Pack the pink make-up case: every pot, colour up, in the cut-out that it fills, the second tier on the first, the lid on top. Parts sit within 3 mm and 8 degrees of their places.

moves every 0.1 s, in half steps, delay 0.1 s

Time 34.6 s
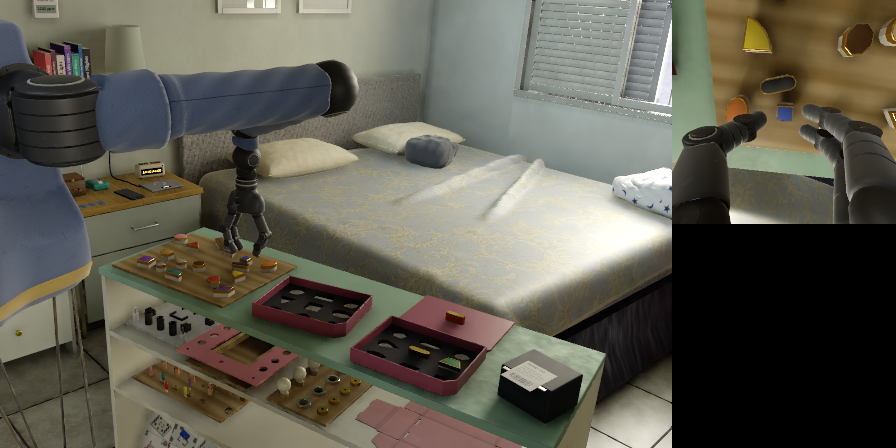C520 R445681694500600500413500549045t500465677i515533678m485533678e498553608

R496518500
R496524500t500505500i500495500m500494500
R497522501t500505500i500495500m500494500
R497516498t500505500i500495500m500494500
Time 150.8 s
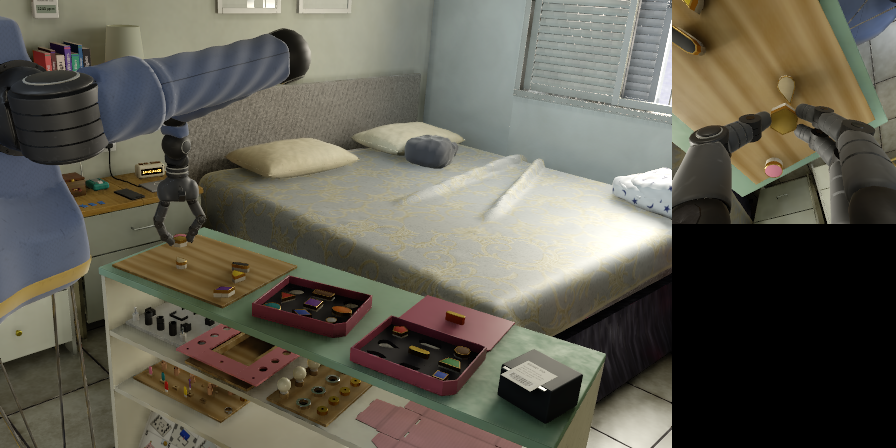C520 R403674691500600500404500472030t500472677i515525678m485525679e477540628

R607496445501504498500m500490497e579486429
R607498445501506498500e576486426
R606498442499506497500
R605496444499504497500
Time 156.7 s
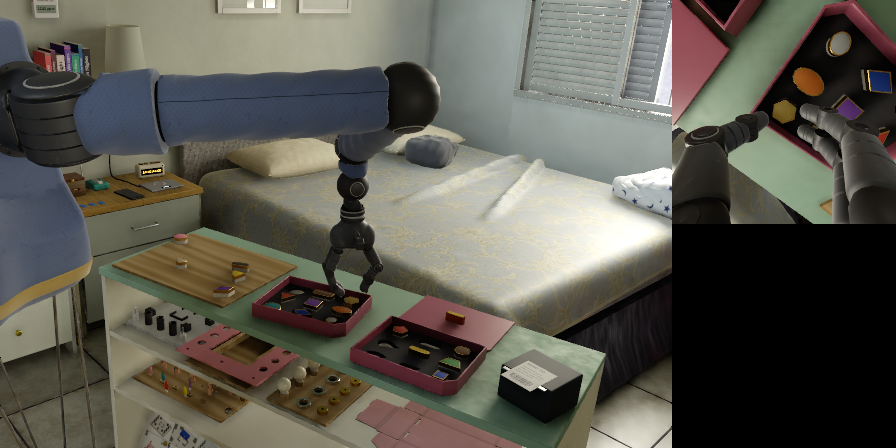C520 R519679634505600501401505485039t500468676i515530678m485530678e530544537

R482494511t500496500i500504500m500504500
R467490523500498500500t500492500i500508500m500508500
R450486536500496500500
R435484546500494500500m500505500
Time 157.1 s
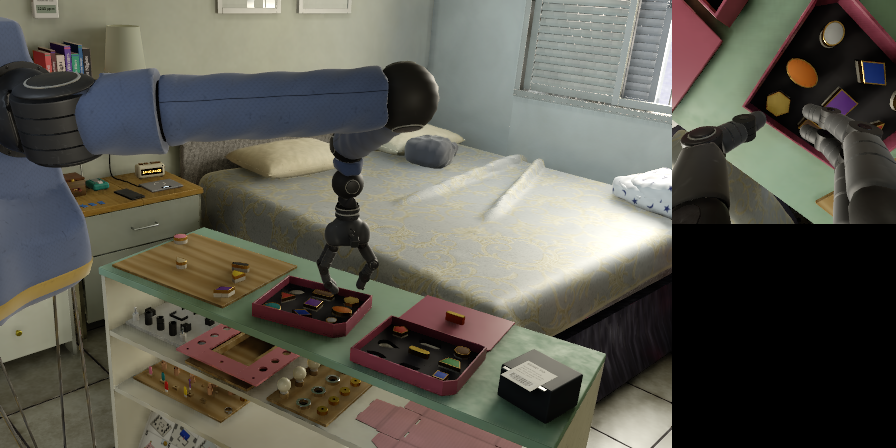C520 R515678637505600501401505484050t500463676i515535678m485535678e529544540

R418484560500492500500e485496572
R406488569499492502500e479492587
R401492575499492502500
R402494573500490500500
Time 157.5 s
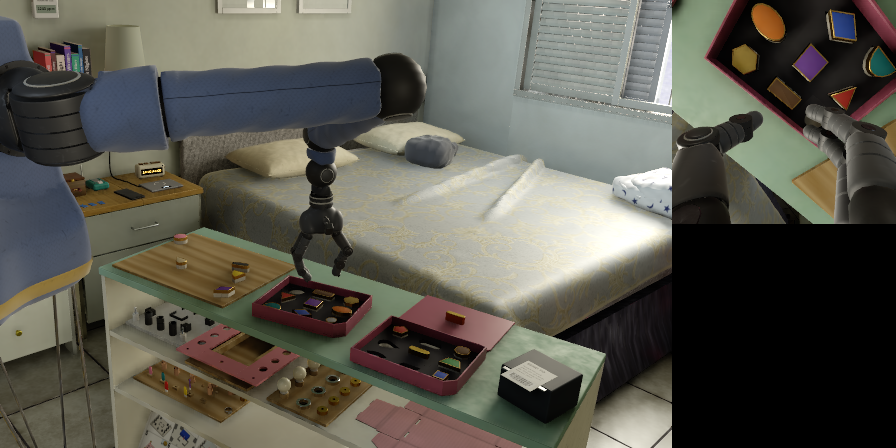C520 R497676651504600501402504479055t500460676i515538678m485538678e526543555

R402496573502490501500e466506593
R400498572501492503500e459504597
R400496572499492502500
R400496572499490502500
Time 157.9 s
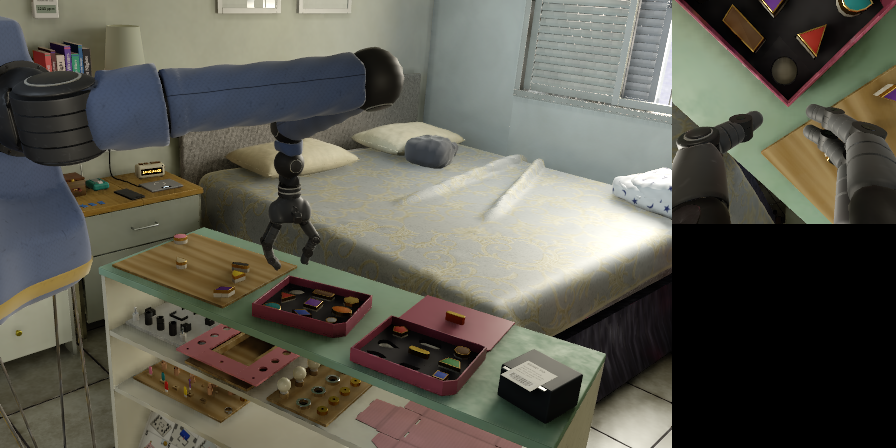C520 R476676667503600501404504472055t500460676i515538678m485538678e518543576

R401496575502490501500
R403498571502492501500e447510587
R400498572501492503500e437508591
R402496573499490502500
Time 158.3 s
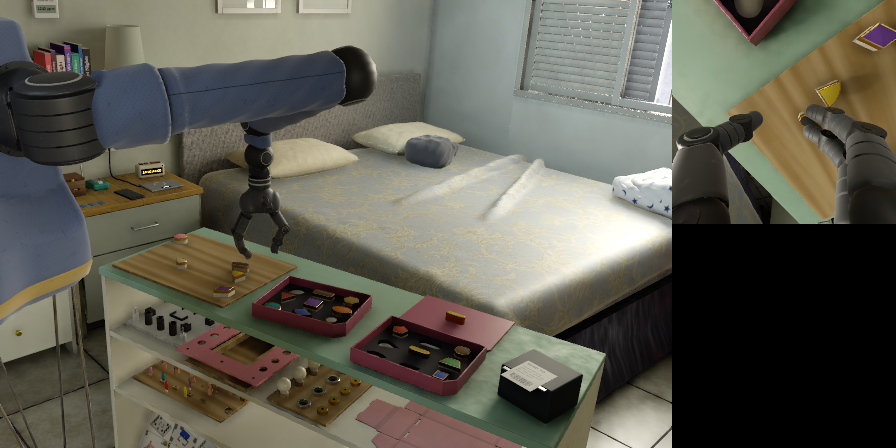C520 R451676685502600501406502465055t500460676i515538678m485538678e503544602

R400498572500490500500
R401496575502492501500
R399496574502492501500e423514580
R403498571502490501500e421506575
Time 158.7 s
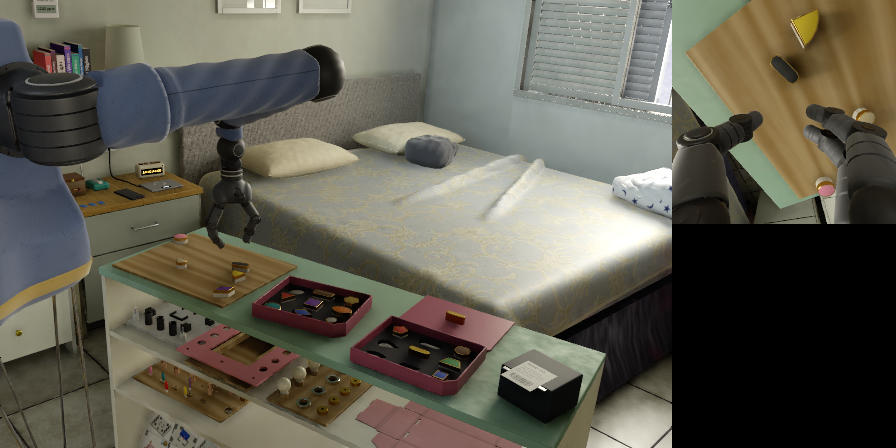C520 R430676701502600500409501459055t500460676i515538678m485538678e487547620

R400498572502490501500
R400500572500490500500
R399500574500492500500
R402504573502492501500
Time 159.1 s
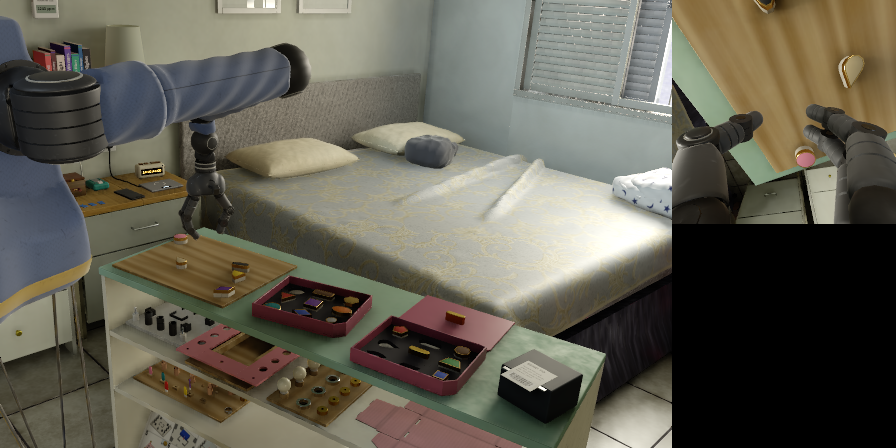C520 R409676717501600500412501452055t500460676i515538678m485538678e467549636

R415510562502492501500e413516552
R430514550502494501500
R447512537502496501500
R462512527502496501500
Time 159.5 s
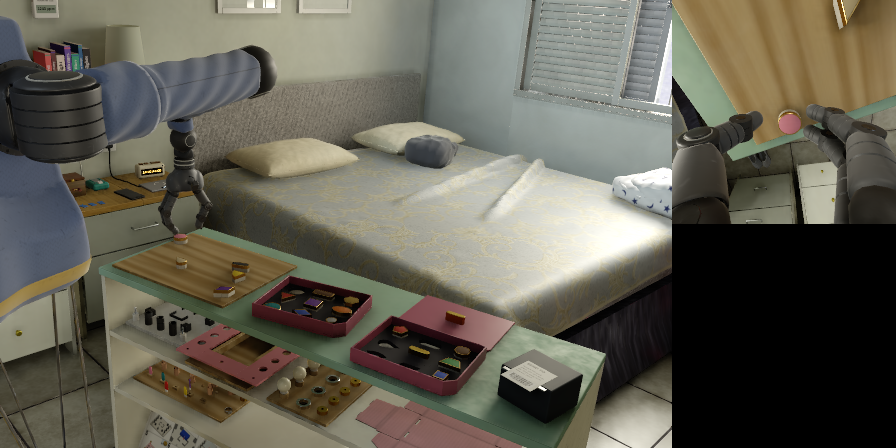C520 R394679728500600499414500448055t500460676i515538678m485538678e453552644

R481508514
R494504503
hold
R499500497
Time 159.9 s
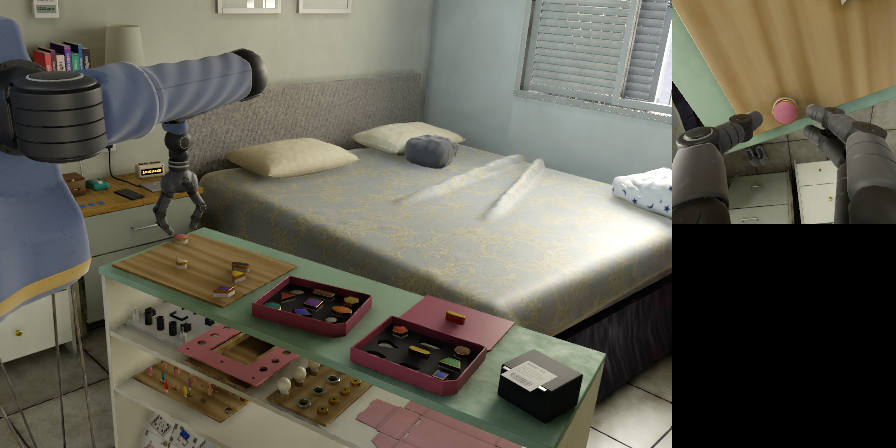C520 R391681731500600500415500447055t500460676i515538678m485538678e447554646

hold
hold
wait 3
R499498497
hold
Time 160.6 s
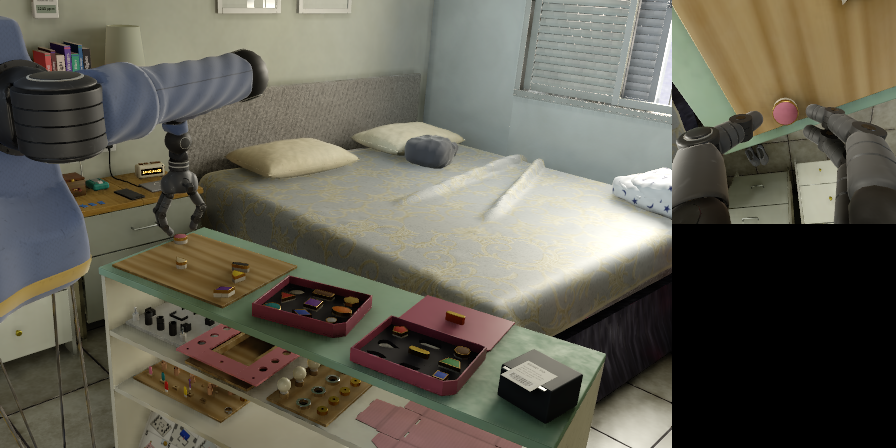C520 R391681730500600500415500447055t500460676i515538678m485538678e448554646

hold
hold
R497508498t500505500i500494500m500495500
R497520496
R497526496m500495500
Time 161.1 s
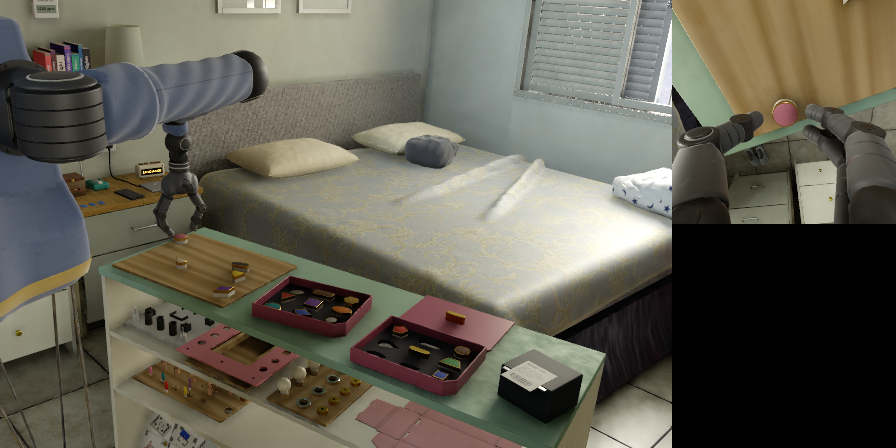C520 R391683730500600500415500447049t500464676i515534678m485535678e448556646

R498522499t500505500i500494500m500495500
R498516499i500494500m500495500
R498508499t500505500i500494500m500495500
R498502499t500504500i500494500m500495500
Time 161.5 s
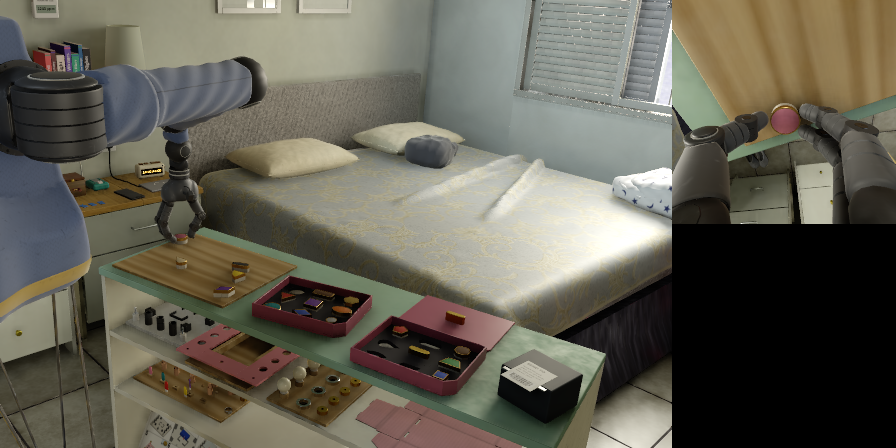C520 R391687730500600500415500447037t500469676i515528678m485530678e447559647

Rt500504500i500494500m500495500
Rt500499500i500499500m500495500
Rt500502499i500498499m500498499
Rt500507498i500495498m500497498
Rt500510497i500494498m500496498
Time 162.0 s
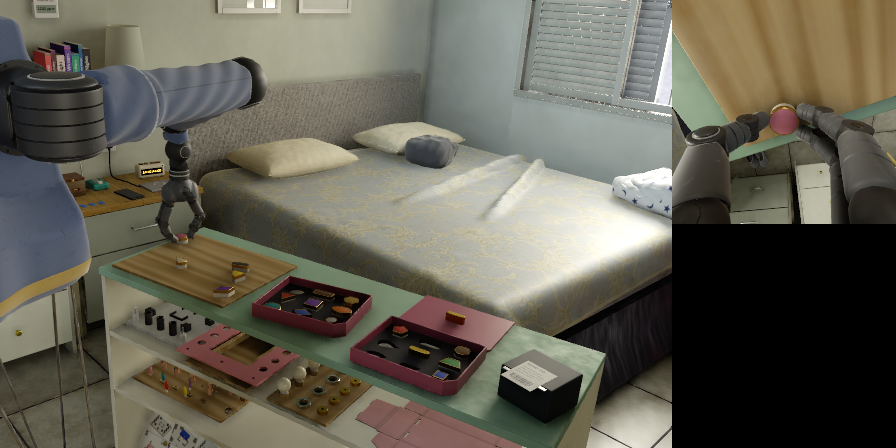C520 R391688730500600500415500447034t500469676i515525678m485526678e447559647

Rt500508498i500495498m500496499
hold
R498494499m500495499
R498484499i500494499
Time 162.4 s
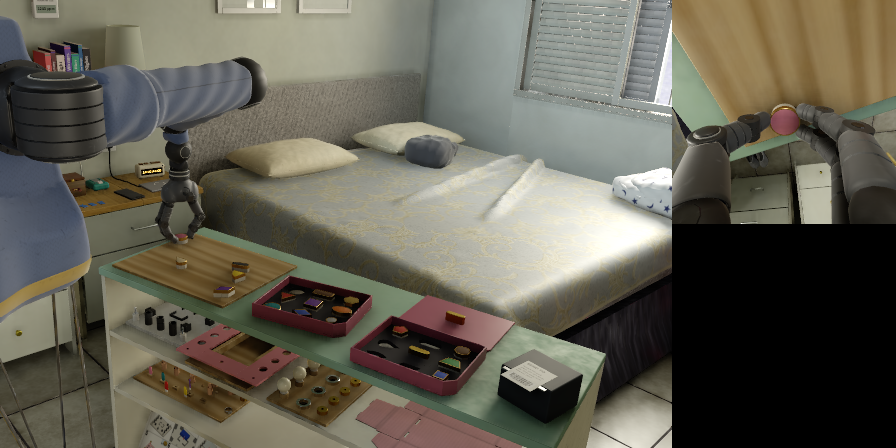C520 R391687730500600500415500447032t500471676i515525678m485527678e447559647

R499468497500498500500
R511452488500492500500
R525444475501486498500t500507498i500494498
R544452458501478498500m500494499e546452475
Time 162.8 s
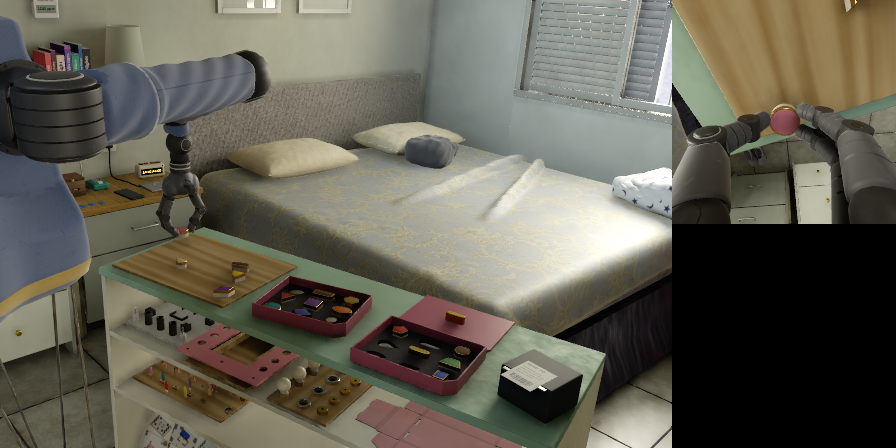C520 R393680729500600501417500444032t500471676i515525678m485527678e450555645

R558464446501472498500i500493498
R577478433500464500500t500509498m500493498
R590488422500456500500
R593496417501454498500i500492498e585468438
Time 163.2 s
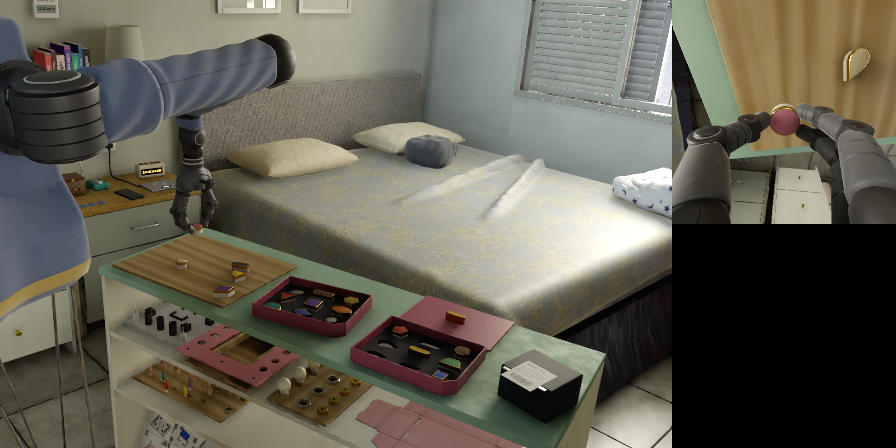C520 R410674714501600502436502423032t500471676i515525678m485526678e470542633

R593498417501454498500e580466435
R590496418501454498500e582470427
R590496418501454498500e580476423
R594498415501454498500e579474416
